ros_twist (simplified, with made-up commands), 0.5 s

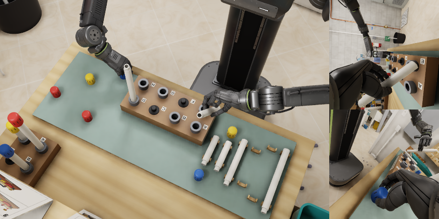R 422 -346 45, 0 0 -100, -7 100 0, 23, tips 13 20 104, 20 56 106, 5 57 105, -9 35 47, -18 35 42. L 490 31 161, 55 -39 -73, 40 90 -18, 17, tips 13 -25 105, 20 -54 106, 5 -54 105, -8 -36 48, -18 -35 43. Base. Camera 996 155 1155, -40 -23 -89, -45 89 -3

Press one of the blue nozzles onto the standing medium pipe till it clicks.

right_twist: {linear: {x: 0.000, y: 0.000, z: 0.000}, angular: {x: 0.00, y: 0.00, z: 0.00}}
right_gripper: {position: 0.009}
right_thumb: {thumb_x: 0.000, thumb_y: 0.000, thumb_z: 0.000}
right_index: {index_x: 0.000, index_y: 0.000, index_z: 0.000}
right_middle: {middle_x: 0.000, middle_y: 0.000, middle_z: 0.000}
right_ring: {ring_x: 0.000, ring_y: 0.000, ring_z: 0.000}
right_little: {little_x: 0.000, little_y: 0.000, little_z: 0.000}
left_twist: {linear: {x: -0.062, y: -0.169, z: 0.057}, angular: {x: -0.22, y: -0.63, z: -0.22}}
left_gripper: {position: 0.002}
left_thumb: {thumb_x: 0.000, thumb_y: 0.000, thumb_z: 0.000}
left_index: {index_x: 0.000, index_y: 0.000, index_z: 0.000}
left_middle: {middle_x: 0.000, middle_y: 0.000, middle_z: 0.000}
left_ring: {ring_x: 0.000, ring_y: 0.000, ring_z: 0.000}
left_little: {little_x: 0.000, little_y: 0.000, little_z: 0.000}
cmd_vel: {linear: {x: 0.000, y: 0.000}, angular: {z: 0.000}}
